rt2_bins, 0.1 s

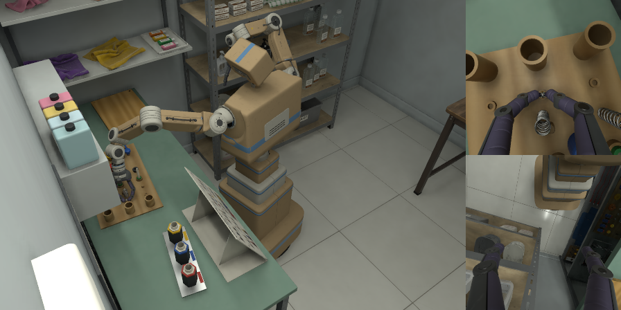R 314 -146 238, 0 0 -100, 0 100 0, 126, tips 0 -74 146, 0 74 147. L 204 715 25, -35 21 -91, 51 86 0, 10, tips 0 13 146, 0 -14 147. Base. Camera -976 1237 1400, 50 -53 -68, -73 -68 -1

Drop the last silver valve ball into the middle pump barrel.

0 128 128 128 128 128 128 0 128 128 128 128 128 128 128 128 131 128 128 128 255 128 126 127 128 130 127 128 128 128
